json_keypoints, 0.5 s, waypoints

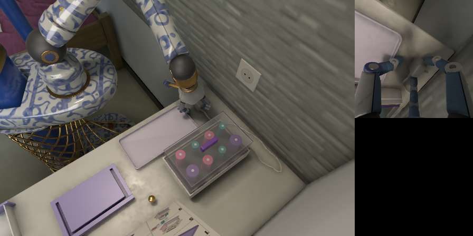R 527 -132 31, 24 14 -96, 85 45 27, 54, tips 0 -35 147, 30 17 146, -30 17 147. Base. Camera 397 -617 749, 6 52 -85, 99 -13 0
{"arm": {"points": [498.4, -148.9, 146.1, 495.6, -149.0, 20.6, 558.2, -116.0, 40.7], "thumb": [0.0, -35.0, 146.7], "index": [30.2, 17.3, 146.2], "middle": [-30.0, 17.3, 146.7]}, "base": [0.0, 0.0, 0.000]}

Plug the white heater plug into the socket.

{"arm": {"points": [498.3, -148.5, 145.3, 499.9, -146.6, 21.1, 554.3, -117.9, 38.7], "thumb": [0.0, -29.6, 146.7], "index": [26.2, 15.3, 146.2], "middle": [-25.7, 14.2, 146.7]}}
